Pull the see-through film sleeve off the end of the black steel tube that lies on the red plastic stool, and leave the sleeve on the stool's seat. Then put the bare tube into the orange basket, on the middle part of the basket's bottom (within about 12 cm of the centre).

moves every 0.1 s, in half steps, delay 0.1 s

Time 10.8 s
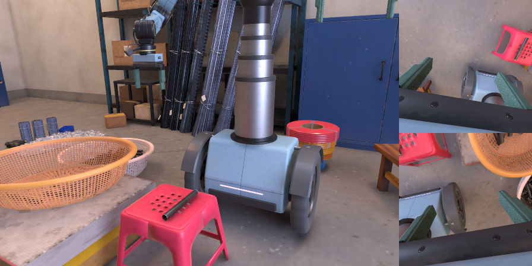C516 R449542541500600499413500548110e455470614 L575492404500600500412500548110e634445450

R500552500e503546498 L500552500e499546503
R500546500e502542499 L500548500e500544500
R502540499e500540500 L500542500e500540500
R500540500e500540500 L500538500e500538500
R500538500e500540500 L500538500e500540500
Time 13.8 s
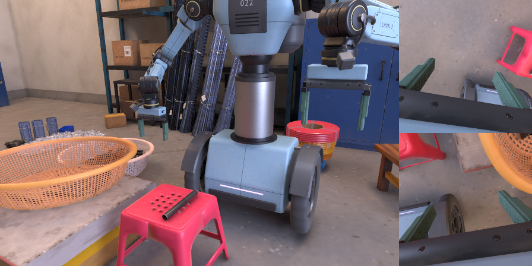C516 R449591541500600499413500548110e455518614 L568546409498600496412500548102e633497451

L426558564488502507500
L425556562488500507495
L427556561488500507500
L425558562489502509494
L425556562489502509500
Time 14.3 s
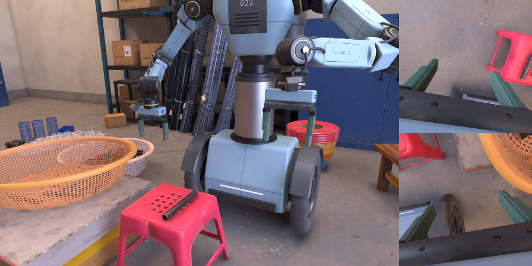C516 R449591541500600499413500548110e455518614 L548562426491598484413500549086e625509456

L427556561488500507495
L427556561488500507500
L427556561488502507495e449540527
L427554561486502508500e445538530
L427554561486500508495e444540535
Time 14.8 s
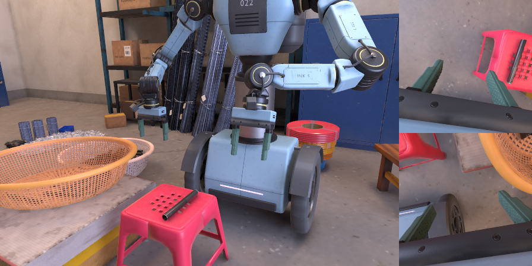C516 R449591541500600499413500548110e455518614 L528577442485595473413500550076e611521463

L427556561488500507500e441538541
L427556561489502509495
L427554561489502509500
L429554560488502507496
L429556557488500507500
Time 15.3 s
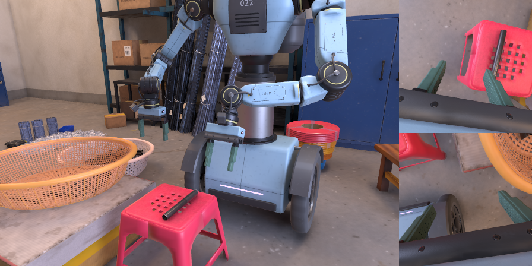C516 R449591541500600499413500548110e455518614 L508592458478590463414500550062e593530476

L434558554490500506500e431514552
L440560549493500504500
L448560542495500503500
L461556532
L474542520499502503497
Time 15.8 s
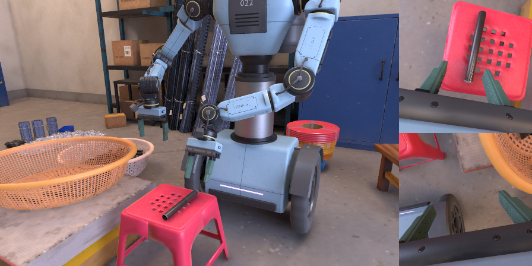C516 R449591541500600499413500548110e455518614 L492609471476587457413501550062e575533490

L489524509500502500497
L498508504500500500500
hold
hold
hold
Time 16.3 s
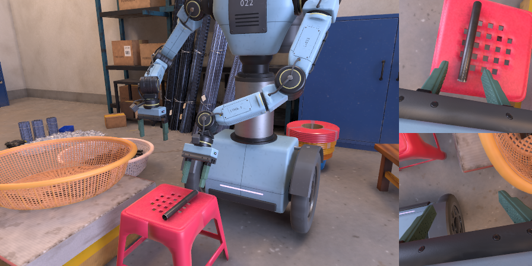C516 R449591541500600499413500548110e455518614 L491611472475587457414500550059e572532492

hold
L497516495500500500492
L492530491500500500481
L493534492
L495532496500500500494
L498530497
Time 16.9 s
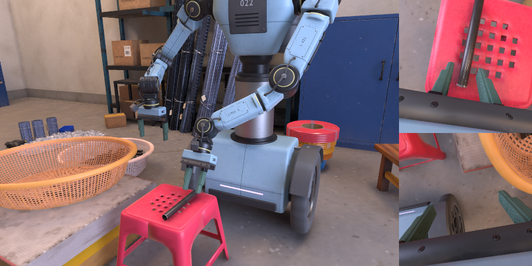C516 R449591541500600499413500548110e455518614 L490619470475587457414500550034e566531496

L499522498
hold
L498502501
hold
L500500500500500500466
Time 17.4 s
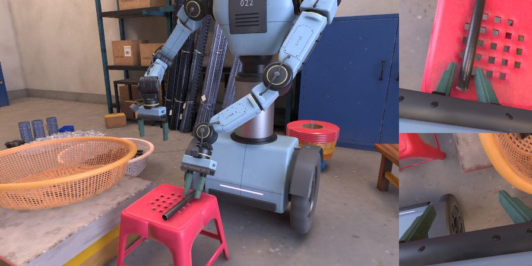C516 R449591541500600499413500548110e455518614 L490621470475587457414500550034e563529498

hold
hold
hold
hold
hold
R501500490497492499497 L500482500500508500500
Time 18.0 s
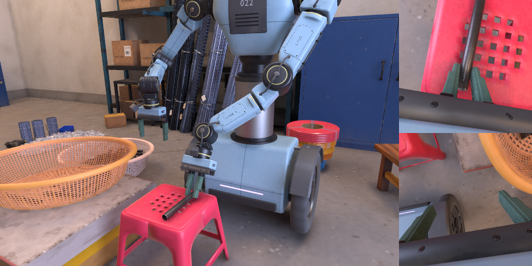C516 R449591541500600499413500548110e455518614 L490621470475587457414500550020e563529498

R503500477495482499492 L498466501500516500500
R503498466489474497500 L498460501500526500500e548508451
R504498459488468495495 L496460500500534500500
R505498453486464496500 L496468498500538500500
R504500451486464496495 L496478498500538500500
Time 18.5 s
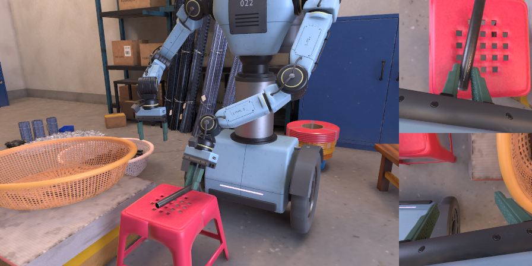C516 R450591531504599491403506525097e452519609 L489612470465587465429500571020e575531487

R505500453486464496500 L496484498500538500500
R506498455486464496495 L497486499501538502500
R506498455486464496500 L496486498501538502500
R505498453486464496495 L498488497500538500500
R506498455486464496500 L498486497500536500500
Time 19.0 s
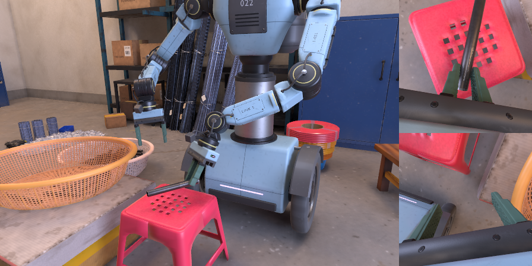C516 R452591519512597481401510490082e449520602 L488608470455587480459500591020e580528477

R506498455486464496496 L499486498500536500500
R506498455488464495500 L499486498500538500500
R506498455488464495495 L498488497500538500500e496468461
R507498457486464496500 L500488496500538500500e492466463
R506498455486464496495 L501486497500538500500e493468467
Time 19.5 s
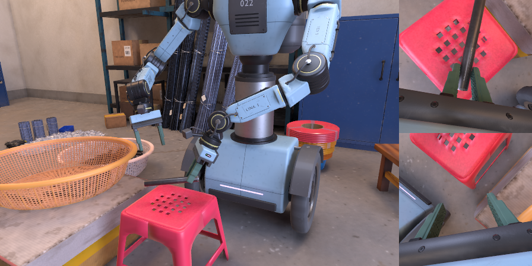C516 R453590507523594475411510456073e446521593 L488604469451587496493500600020e580520467

R506498455486464496500 L501486497501538502500e490468471
R509498456486464496495 L501488497500538500500
R507498457486466496500 L501486497500536500500
R507498457486464496495 L501486497500538500500
R505498458486464496500 L501488497500538500500
